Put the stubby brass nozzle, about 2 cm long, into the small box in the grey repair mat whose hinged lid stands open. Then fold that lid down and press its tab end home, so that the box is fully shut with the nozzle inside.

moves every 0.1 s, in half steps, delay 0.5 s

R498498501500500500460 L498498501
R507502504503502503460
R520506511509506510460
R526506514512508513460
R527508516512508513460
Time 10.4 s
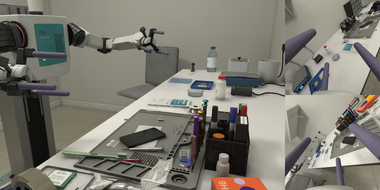C515 R443529409600507500499512401116e284514430 L521518563543507410413530461116e426524691

R524508514512508513476 L499498502
R524506514511506511500
R527508516512506513500e538468473
R527508516512508513500e541474475
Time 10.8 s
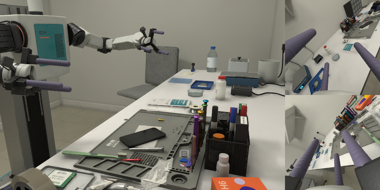C515 R446530411599513497494517402057e287507426 L521518563543507410413530461116e426523691

R529510517512510515500e542480472
R531512517515510517500e544494472
R537512521518510520500
R544516526521512523500
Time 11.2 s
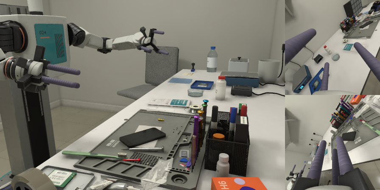C515 R452532413597522494489524404033e292499421 L521518563543507410413530461116e426524691

R549518528521514525500
R549518530522514527500
R549516530524514527500
R547516529523514525500
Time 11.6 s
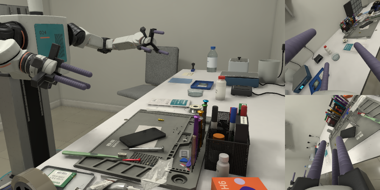C515 R460535418592537490477534409033e305496414 L521518563543507410413530461116e426524691

R547518529521516525500
R545518529522516527500
R545520529524514527500
R545522529523514525500
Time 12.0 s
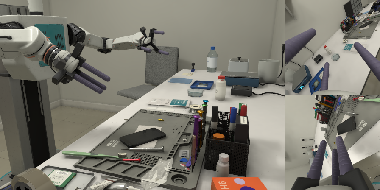C515 R470539423583554489462542417033e319502407 L521518563543507410413530461116e426524691

R545524529523514525500
R543524530522514527500
R541524530522514527500
R541524530521514525500
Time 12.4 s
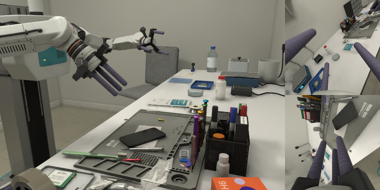C515 R481544430570571492445546431033e342510403 L521518563543507410413530461116e426524692

R539528529523514525500
R541528528523514525500
R541530528523514525500
R539530529523514525500
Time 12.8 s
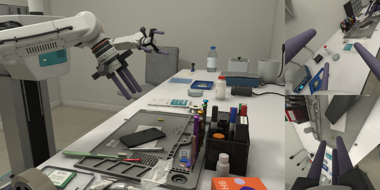C515 R492549437553585500429544446033e364512404 L521518563543507410413530461116e426524692

R538532527521514523500
R536532528521514523500
R533530524520514522500
R528526519517512518500
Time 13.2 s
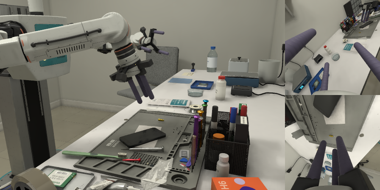C515 R501556443535593511415537462033e383513410 L521518563543507410413530461116e426524692

R518518514512508513500
R508508508506504507500
R503502505502502501500
R501500502502502501500
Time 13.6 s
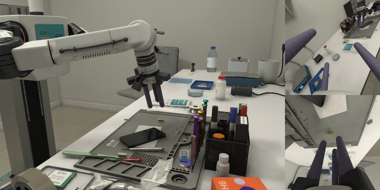C515 R510564449519595524406524477033e399514419 L521518563543507410413530461116e426524692

hold
hold
hold
R498498499
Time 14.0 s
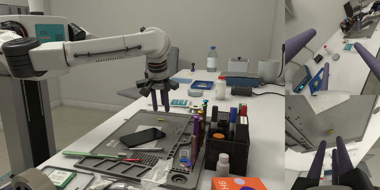C515 R514568453511594531403517483033e409515426 L521518563543507410413530461116e426524692

hold
hold
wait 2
R496498499
hold
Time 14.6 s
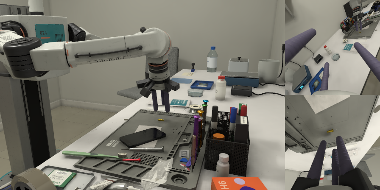C515 R514568453511594532403517484033e409515426 L521518563543507410413530461116e426524692

R496496499
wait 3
R498518499500504500500
R496534499502508499500
R495538497501506498500
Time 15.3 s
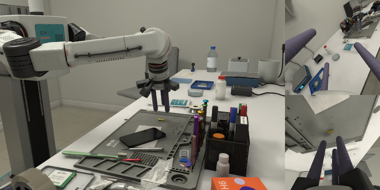C515 R514568453511594532403517484033e409515426 L521518563543507410413530461116e426524692

R497530497
R498522499500502500500
R498514501
R498506501
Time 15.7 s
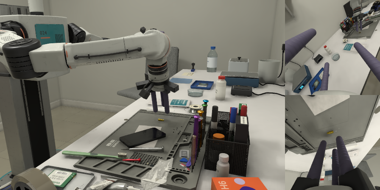C515 R514570453511594532402516486033e409515426 L521518563543507410413530461116e426524692

hold
hold
R497502497502502499500
R497498495502504499500
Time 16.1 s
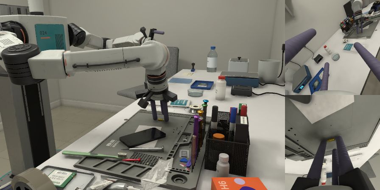C515 R514577452513594532402517489033e407520425 L521518563543507410413530461116e426524692

hold
R495500497
R496504499
R498506499
hold
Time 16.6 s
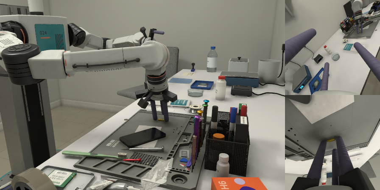C515 R514577452513594532402517489033e407520425 L521518563543507410413530461116e426524692

R498508499
hold
hold
hold
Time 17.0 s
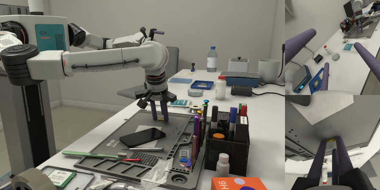C515 R514577452514594532402518491033e407520425 L521518563543507410413530461116e426524692

R503508495500500500490
R509508494
R516508492
R517506493
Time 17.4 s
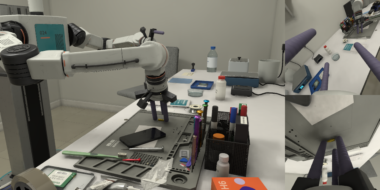C515 R514577452514594532402518491033e407520425 L521518563543507410413530461116e426524692

R511506495498500501497
R507506496
hold
hold
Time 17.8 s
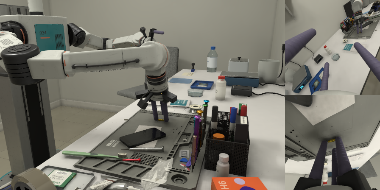C515 R515577451514594532402517491024e408520427 L521518563543507410413530461116e426524692

hold
R500492500
R500480500501502498500
R506462498501508498500e501496502
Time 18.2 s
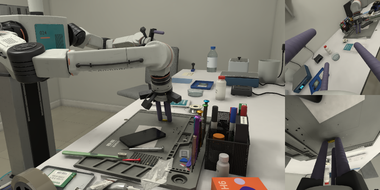C515 R517577450513594532402517491024e410519428 L521518563543507410413530461116e426524692

R512454493499516496500
R522462490498524494500
R527474486498530492500
R520484490498522494500
R511490495499512496500
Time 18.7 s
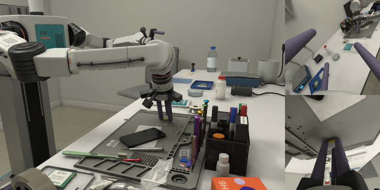C515 R518575450514594532402518491024e410518428 L521518563543507410413530461116e426524692

hold
hold
R498498499
hold
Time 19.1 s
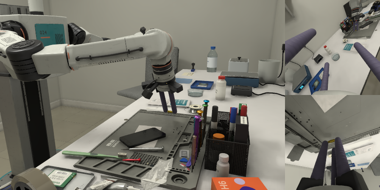C515 R523567448523593528403521508024e410517428 L521518563543507410413530461116e426524692

R499498498500502500500
R514500492499510498500
R533500485499518496500
R552500478498526494500
R565500472497534490500
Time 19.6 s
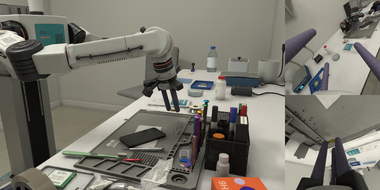C515 R525566447526593526404523513024e410517428 L521518563543507410413530461116e426524692

R569500471497536490500
R566500470497534490500
R557502472497530490500
R544508478498524492500
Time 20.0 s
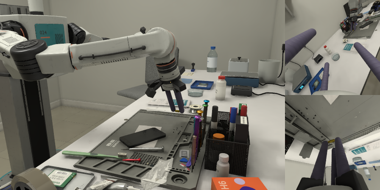C515 R530567445529593523406524523024e412517430 L521518563543507410413530461116e426524692

R527522486498514494500
R514532492
R505528495
R499516498
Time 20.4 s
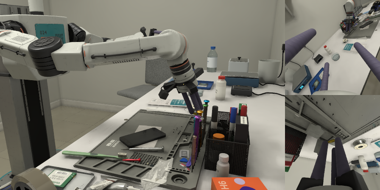C515 R547568438540591512417530547024e423515441 L521518563543507410413530461116e426524692

R496506499
hold
hold
hold
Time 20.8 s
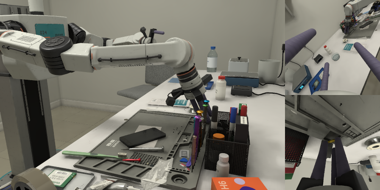C515 R551573436543590509421532552024e427516447 L521518563543507410413530461116e426524692

R496498499500500500504
hold
hold
hold
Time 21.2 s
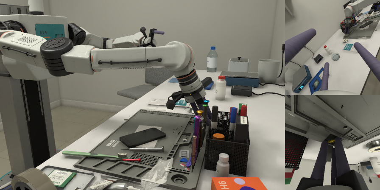C515 R551575436543590509421533552024e427517447 L521518563543507410413530461116e426524692

hold
hold
hold
hold
hold
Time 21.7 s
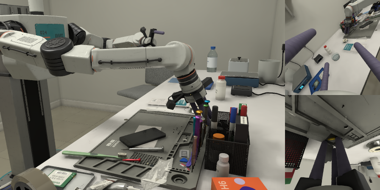C515 R552575436543590509421533552027e427517447 L521518563543507410413530461116e426524692

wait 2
R494478502500500500500
R494458502498502499500
R498450494489502490500
R504460491481502484500
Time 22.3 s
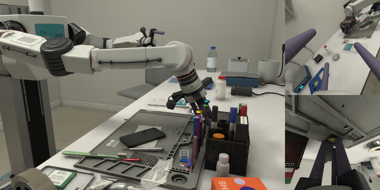C515 R552575436543590509421533552027e427517447 L521518563543507410413530461116e426524692

R507464488478502481500
R509464487476502480500
R509462487476502480500
R513464488478502479500
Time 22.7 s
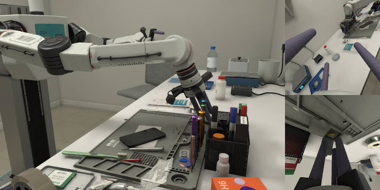C515 R552569436545589506422535552028e426516445 L521518563543507410413530461116e426524692

R532470481483502482500
R551480474487502489500
R552492478
R543502482
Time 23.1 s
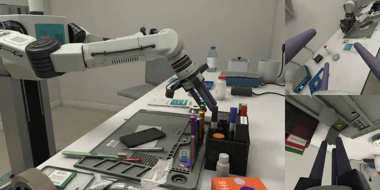C515 R554561433557582490429555545028e419517437 L521518563543507410413530461116e426524692

R529510486499500498500
R509522495
R488532501
R469518508e473532468
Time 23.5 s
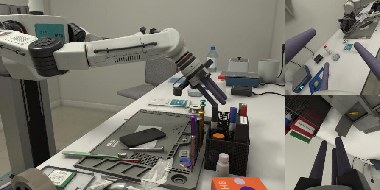C515 R563556429565573480436567538028e421516439 L521518563543507410413530461116e426524692

R459502515
R451500517
R447504520
R447512520
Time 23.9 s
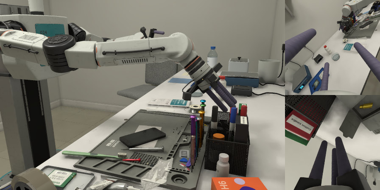C515 R568560427565573480437567538028e428515449 L521518563543507410413530461116e426524692

R453524519
R464530514
R473530509
R483524505
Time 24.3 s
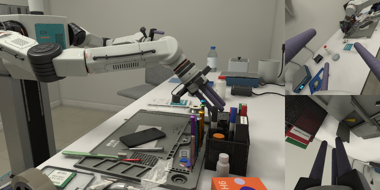C515 R559562430566573480437568538028e420520439 L521518563543507410413530461116e426524692

R490516503
R494512502
R496508499
R496508499
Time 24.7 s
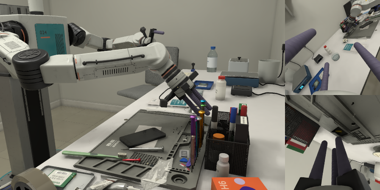C515 R550567434566573480437568538028e411524431 L521518563543507410413530461116e426524692

hold
R496494499
R494476500
R486460504
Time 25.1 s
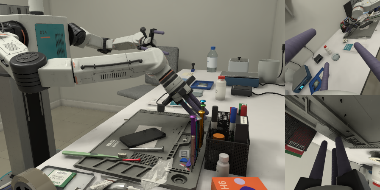C515 R548571435566573480437568538027e409527430 L521518563543507410413530461116e426524692

R473452509
R472462510
R477472506
R485486504
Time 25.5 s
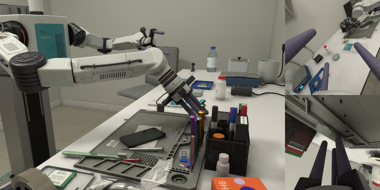C515 R548570435565573480437567538028e409527430 L521518563543507410413530461116e426524691

hold
R498498501
hold
R498498501500500500540
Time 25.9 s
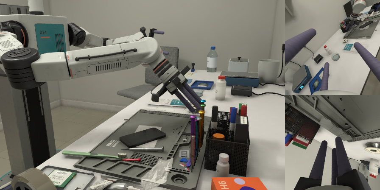C515 R543562436566573480437568538028e406523426 L521518563543507410413530461116e426524692

R488488503500500500540
R475470507500500500540
R459450509500500500540
R448436514500500500540
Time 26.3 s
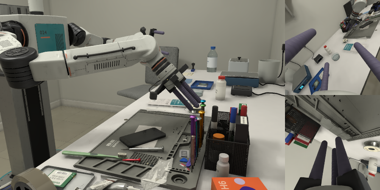C515 R542561437565573480437567538028e405522425 L521518563543507410413530461116e426524691

R446436514500500500540
R452444513500500500518
R463456510
R475470507
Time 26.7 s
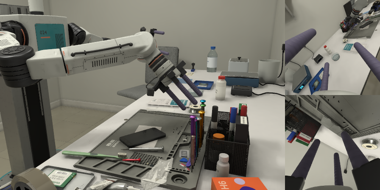C515 R539556438565573480437567538068e404521423 L521518563543507410413530461116e426524691

R484484502
R492494500
hold
R498498501
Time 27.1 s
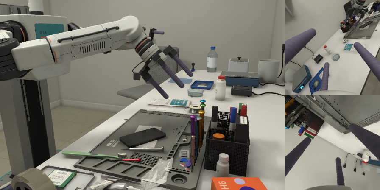C515 R528543441566572480437568538116e397515417 L521518563543507410413530461116e426524691

hold
hold
hold
hold
